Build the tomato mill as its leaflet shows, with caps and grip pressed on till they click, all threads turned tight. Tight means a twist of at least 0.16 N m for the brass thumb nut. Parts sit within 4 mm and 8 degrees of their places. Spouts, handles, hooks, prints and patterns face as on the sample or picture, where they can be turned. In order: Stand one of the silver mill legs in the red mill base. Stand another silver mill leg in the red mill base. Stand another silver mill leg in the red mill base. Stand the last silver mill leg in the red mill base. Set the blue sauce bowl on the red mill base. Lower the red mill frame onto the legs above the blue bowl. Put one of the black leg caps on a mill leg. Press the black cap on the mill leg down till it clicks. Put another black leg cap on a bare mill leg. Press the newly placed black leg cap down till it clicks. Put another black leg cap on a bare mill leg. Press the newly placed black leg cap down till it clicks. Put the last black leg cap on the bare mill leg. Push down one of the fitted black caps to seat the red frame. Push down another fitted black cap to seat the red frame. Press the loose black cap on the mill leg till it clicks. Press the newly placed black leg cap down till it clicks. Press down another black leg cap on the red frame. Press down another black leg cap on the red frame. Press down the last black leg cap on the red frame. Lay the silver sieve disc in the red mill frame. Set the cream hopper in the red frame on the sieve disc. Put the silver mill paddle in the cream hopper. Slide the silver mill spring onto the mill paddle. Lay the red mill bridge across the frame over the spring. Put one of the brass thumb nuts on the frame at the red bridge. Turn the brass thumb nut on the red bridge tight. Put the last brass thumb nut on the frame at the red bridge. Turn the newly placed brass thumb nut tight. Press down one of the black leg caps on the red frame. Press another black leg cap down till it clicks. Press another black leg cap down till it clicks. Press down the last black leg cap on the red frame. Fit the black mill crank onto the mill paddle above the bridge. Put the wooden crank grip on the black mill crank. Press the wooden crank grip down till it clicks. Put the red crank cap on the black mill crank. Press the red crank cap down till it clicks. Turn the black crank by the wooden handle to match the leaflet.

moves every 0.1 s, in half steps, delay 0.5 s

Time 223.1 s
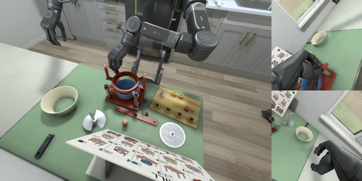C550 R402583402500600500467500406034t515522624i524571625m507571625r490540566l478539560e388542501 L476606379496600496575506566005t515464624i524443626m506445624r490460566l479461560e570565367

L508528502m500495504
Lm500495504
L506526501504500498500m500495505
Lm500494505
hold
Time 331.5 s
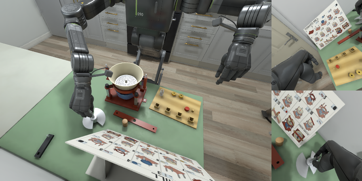C550 R453620316500600501493501400001t514533624i516555626m506544564r490541557l478541552e425558413 L585583339500600500533500594014t515474624i515433626m506456574r490460566l478461560e650543416

R503462507497498501500
R507430509497494501500
R506408513498492499500e480452506
R510388515500490500500t505523491r500501500
R510380515500490500500
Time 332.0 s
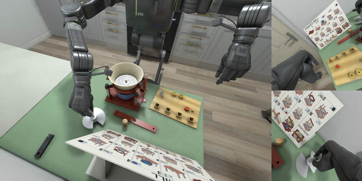C550 R453619316500600501493501400001t515533624i517555626m506545562r490542556l478542551e425557413 L585583339500600500533500594014t515474624i515433626m506456574r490460566l478461560e650543416

R515378518500490500500
R518382525498490499500
R530396539498490499500e485446514
R546414556499488497500
R562442575501488498500
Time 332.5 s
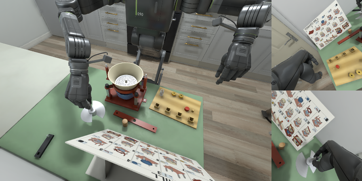C550 R454603318500600499498499400001t515533624i517555626m506545562r490542556l478542551e421549414 L585583339500600500533500594014t515474624i515433626m506456574r490460566l478461560e650543416

R571470587501490498500
R576490590500490500500e480490518
R578496591498490499500e488486512
R578506591498490499500
R576516590499490497500t506523491
